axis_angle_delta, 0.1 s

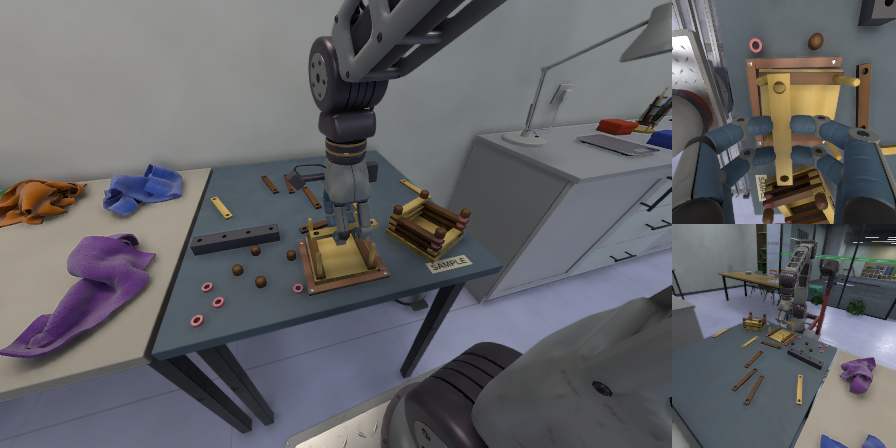R 630 34 94, 0 -1 -100, 100 -8 0, 14, tips 19 -17 130, 18 13 130, -18 14 130, -18 -16 130. Base. Head -20 39. Camera 330 161 376, 73 -27 -63, -34 -94 0

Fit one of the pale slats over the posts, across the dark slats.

position: -0.2 0.2 -0.8; rotation: 0.01 -0.05 -1.00 1.7; gripper: 0.0; thumb: 0.0 0.5 -0.3; index: 0.0 -0.9 -0.5; middle: 0.0 -0.9 -0.5; ring: 0.0 1.0 -0.5
base: 0.0 0.0 0.0
